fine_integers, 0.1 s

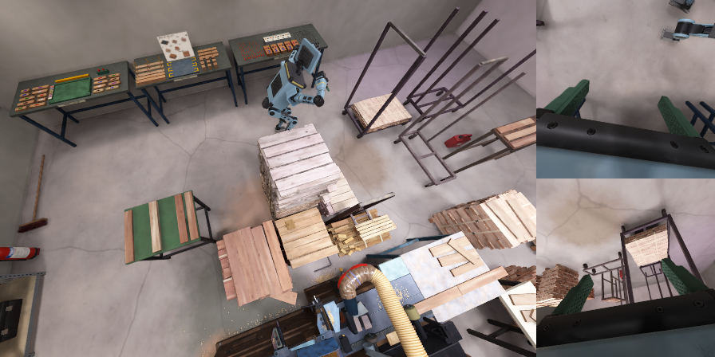R 466 -199 347, 62 0 -79, -1 100 -2, 110. L 428 329 246, 0 -1 -100, -100 -1 0, 110. Base. Camera -452 -1943 1889, 4 39 -92, 99 -12 0
46565,-19855,34686,-237,24758,-132,10964,42787,32873,24626,22242,-22086,22,10989,0,0,0

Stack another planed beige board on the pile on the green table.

46608,-19877,34650,-237,24756,-138,10964,42814,32851,24608,22250,-22094,40,10989,6364,-1348,-853
